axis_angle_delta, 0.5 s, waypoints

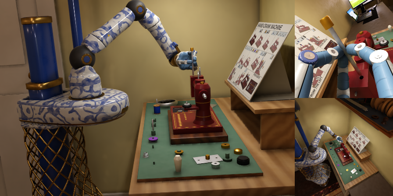R 499 192 270, 60 -80 6, -38 -35 -85, 2, tips 0 -8 145, 12 6 147, -6 2 145. Base. Camera 952 -1275 482, -41 88 -23, 91 41 -7

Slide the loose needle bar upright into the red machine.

position: 0.3 -0.2 -0.8; rotation: -0.35 -0.93 -0.05 2.3; gripper: 0.0; thumb: 0.0 1.0 -0.6; index: -1.8 -1.3 -1.2; middle: 1.3 -0.3 -0.7
base: 0.0 0.0 0.0
